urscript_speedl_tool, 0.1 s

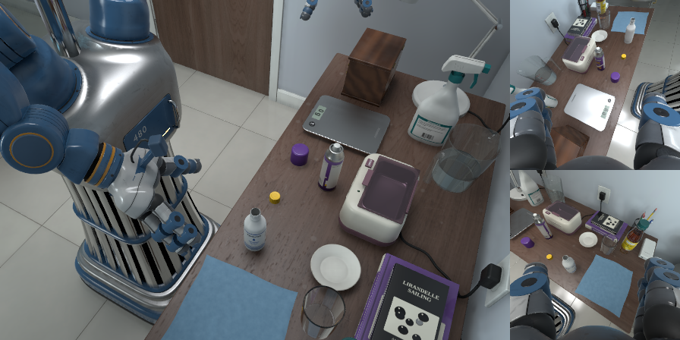R -98 505 343, 79 62 0, 2 -3 -100, 115, tips 0 -72 116, 15 70 117, -15 70 117. L 199 500 887, 6 68 -73, -99 12 3, 115, tips 0 72 116, 15 -71 117, -15 -71 117. Camera 1631, 1 78 62, 100 -1 0

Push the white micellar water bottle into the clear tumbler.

speedl(in_tool([-0.001, 0.000, 0.005, 0.00, 0.00, 0.00]), a=5) # right
rq_move(0) # right
set_thumb([0.000, 0.000, 0.000]) # right
set_index([0.000, 0.000, 0.000]) # right
set_middle([0.000, 0.000, 0.000]) # right
speedl(in_tool([0.000, -0.002, 0.004, 0.00, 0.00, 0.00]), a=5) # left
rq_move(0) # left
set_thumb([0.000, 0.000, 0.000]) # left
set_index([0.000, 0.010, 0.000]) # left
set_middle([0.000, 0.010, 0.000]) # left
